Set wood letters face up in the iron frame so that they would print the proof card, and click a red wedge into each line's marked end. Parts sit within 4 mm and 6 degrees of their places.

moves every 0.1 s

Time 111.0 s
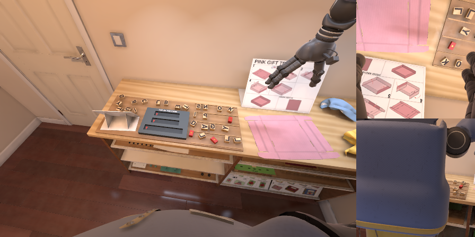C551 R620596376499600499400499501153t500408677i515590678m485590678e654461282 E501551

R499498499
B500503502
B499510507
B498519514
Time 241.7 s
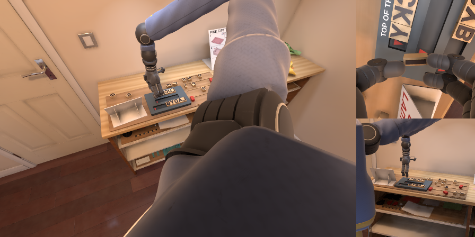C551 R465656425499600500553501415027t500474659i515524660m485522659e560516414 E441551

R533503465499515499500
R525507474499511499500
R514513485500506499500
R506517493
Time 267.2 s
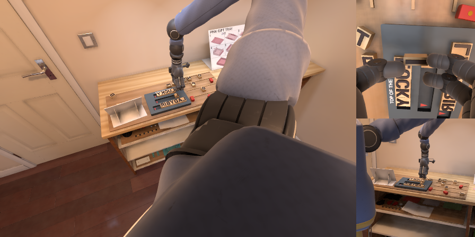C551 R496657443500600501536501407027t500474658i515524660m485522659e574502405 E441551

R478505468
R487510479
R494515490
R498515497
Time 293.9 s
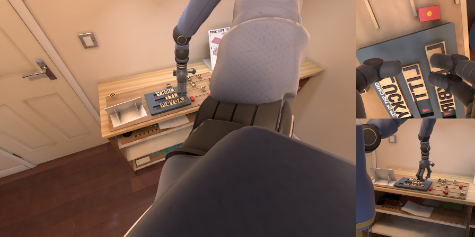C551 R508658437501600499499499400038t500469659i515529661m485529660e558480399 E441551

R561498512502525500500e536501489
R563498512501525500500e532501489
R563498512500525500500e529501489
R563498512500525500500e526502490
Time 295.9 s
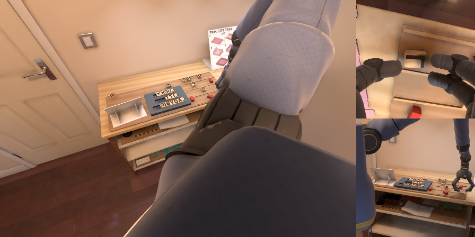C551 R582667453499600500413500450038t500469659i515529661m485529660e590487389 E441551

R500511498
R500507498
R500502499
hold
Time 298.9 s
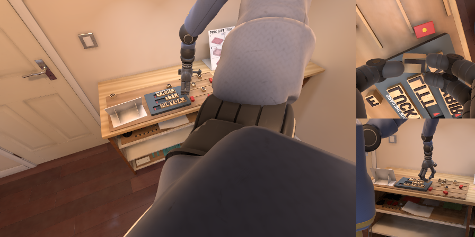C551 R509657436500600501492501400028t500472658i515523660m485523661e561478397 E441551

R436498484500476500500e462509515
R436498483500477500500e458508514
R440499484500478501500e456506512
R446501486499480501500
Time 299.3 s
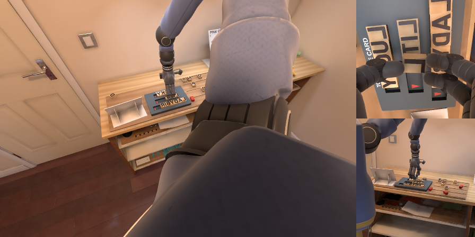C551 R483657430501600501526500403028t500472658i515523660m485523661e542479402 E441551

R462507489499485501500
R478511493500491501500
R491513497
R498512499
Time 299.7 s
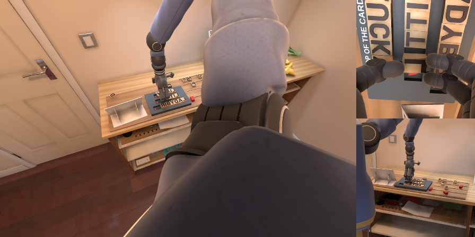C551 R475663428501600500537500407028t500472658i515523660m485523661e531483405 E441551

R500508499
R500503499
hold
R501499498
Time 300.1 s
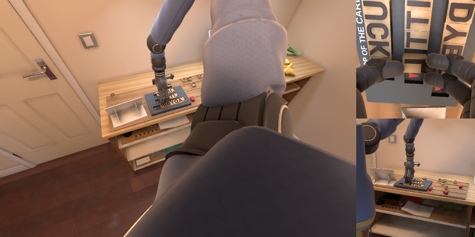C551 R474665428500600500537500407028t500472658i515523660m485523661e531485406 E441551

hold
hold
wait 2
R501498499
R502499500
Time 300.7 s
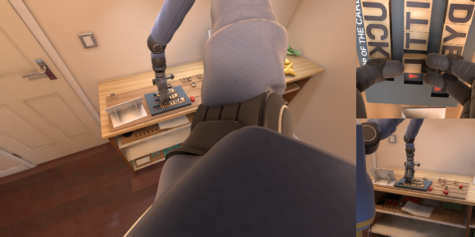C551 R475665428500600500537500407028t500472658i515523660m485523661e531485407 E441551

R504499500500501500500
R504500500i500498500m500497498
R503501500
R501502499
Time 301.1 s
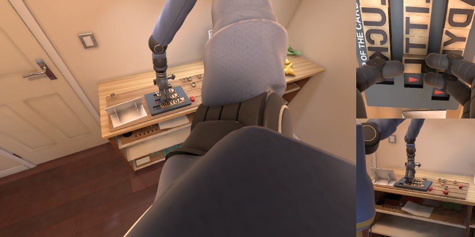C551 R476666428500600500536500407028t500472658i515523660m485523660e532486407 E441551

R501503499
R501503499
R501502499
R501501499
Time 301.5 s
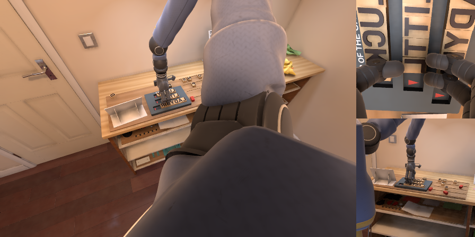C551 R476668428500600500536500407028t500472658i515523660m485523660e532487408 E441551

R501500499
R501500499
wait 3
Rt500502499i500499500m500498499
Rt500499500i500499500m500499500
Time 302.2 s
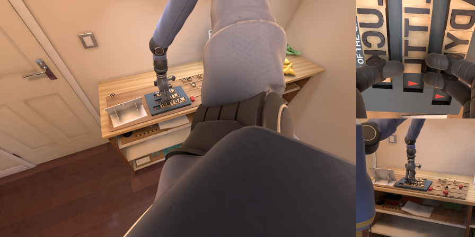C551 R476668428500600500536500407028t500472658i515523660m485523660e532488408 E441551

R500498499t500498500i500502500m500502500
R500496499t500497500i500503500m500503500
R500492499500499500500t500496500i500505500m500505500
R501486500500497500500i500506500m500505500
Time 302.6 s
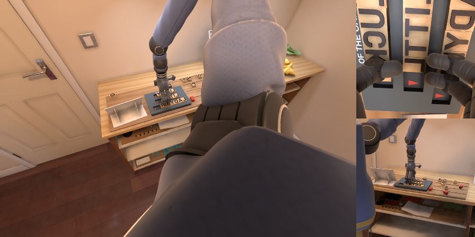C551 R476667428500600500536500407034t500469658i515526660m485526660e532487407 E441551

R502479506501490500500t500499500i500504500m500504500e500487493
R503476513500482500500e496483491
R504482523500470500500e488487493
R504492531500461500500e481494497
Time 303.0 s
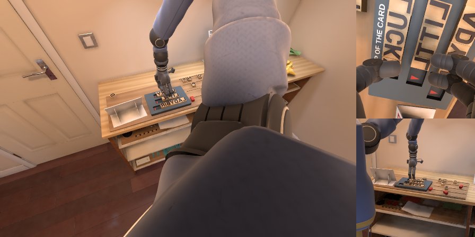C551 R477659435500600500560500420039t500468658i515529660m485529660e531479404 E441551

R506498536500455499500e476499500
R507499537501454499500e474501501
R506499536501454500500e473503501
R507500535501453500500e471507502
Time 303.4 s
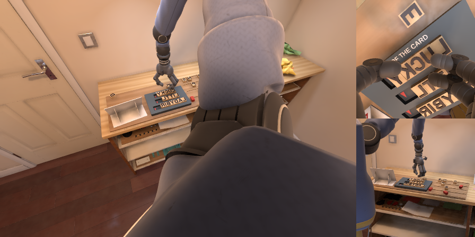C551 R480659449500600500594500466039t500468658i515529660m485530660e520478402 E441551

R506503534501455500500e471512505
R505507531501460500500
R504509523501470500500e489520510
R503509513500481501500e506520512
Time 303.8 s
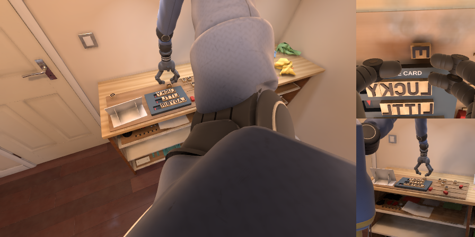C551 R482662464501600500595500532039t500468658i515529660m485530660e510482404 E441551

R503506506500491501500e513517511
R501502501501497500500e511513508
R500500498
hold
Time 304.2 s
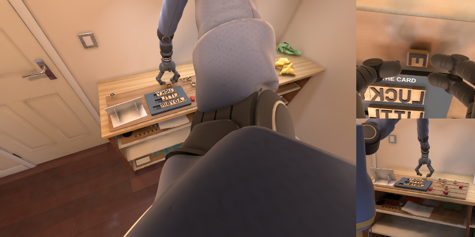C551 R482664466500600500592500540039t500468658i515529660m485530660e514485406 E441551

hold
hold
R502501499500501500500e505510506
R503504500500502501500e512514508
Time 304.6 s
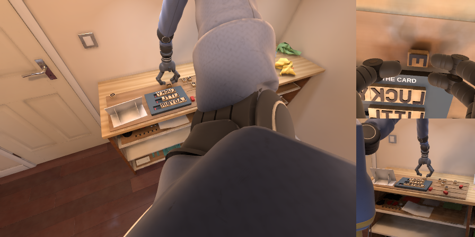C551 R482664466500600500592500540039t500468658i515529660m485530660e515486407 E441551

R503509500e515519510
R503512500500501500500e509520510
R501510500e502517508
R500506499501501500500
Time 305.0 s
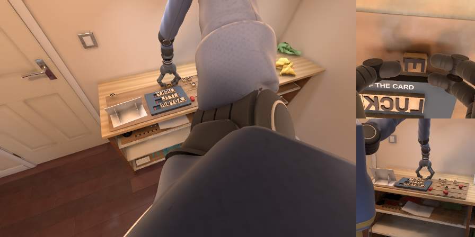C551 R483670466500600499593501538039t500468658i515529660m485530660e519491409 E441551

hold
R500499498
hold
Rt500506500i500495500m500496500
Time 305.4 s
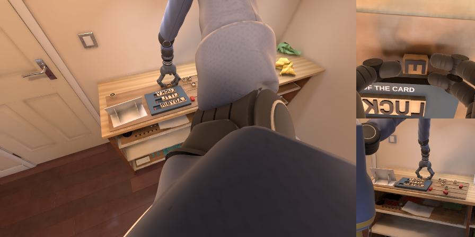C551 R483671466499600500593500537039t500468658i515529660m485530660e520492410 E441551

Rt500507500m500495500
Ri500495500m500495500
Rt500498500i500499500m500495500
Rt500499499i500498499m500499499
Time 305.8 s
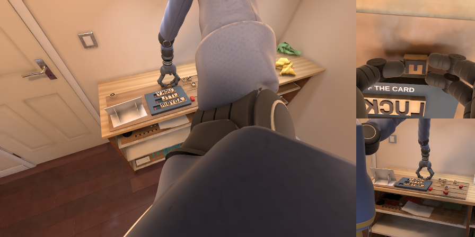C551 R483671466499600500593500537031t500472659i515526661m485525661e520492410 E441551

Rt500501498i500497498m500498498
Rt500502499i500498499m500500499
Rt500502500
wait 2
R501492499t500502500i500498500m500499500
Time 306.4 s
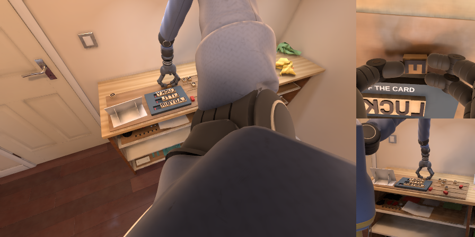C551 R483671466499600500593500537030t500473658i515525660m485525659e520492410 E441551

R500484499500500499500
R499472497500502499500m500498500
R498464493500506500500i500497499
R496469483500516500500t500502499
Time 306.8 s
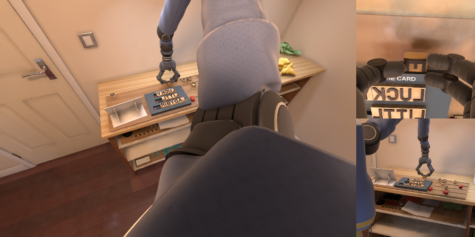C551 R483663466500600500594500535028t500474658i515524660m485524659e522484406 E441551

R492482473499528500500m500498500
R488493465499538500500t500503499i500496499
R486497461499543500500
R485499458500545500500e517509505
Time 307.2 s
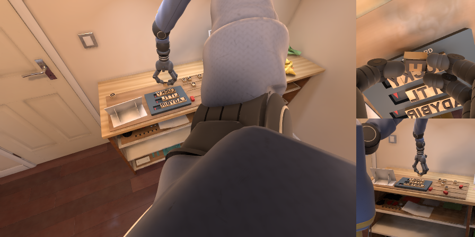C551 R478656452500600500598500482027t500474658i515524660m485522659e532482405 E441551

R486498458500545500500t500503499m500499500e514510505
R486498458499544500500i500495498e514513506
R486498459499544500500e513515506
R488501464499539500500e508515507
